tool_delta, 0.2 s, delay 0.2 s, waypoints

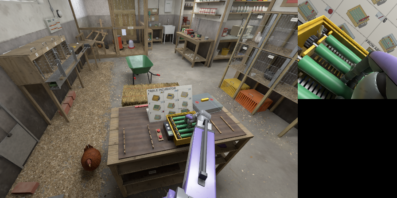R 311 761 626, -2 100 -4, -20 4 98, 22, tips 15 29 122, 24 66 123, 7 66 123, -8 29 65, -17 31 57. Base. Camera 1696, 0 62 79, 100 0 0

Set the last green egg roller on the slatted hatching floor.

R500499501500500500501t500501500i500500500m500500500r500500499l501500501 B500500500
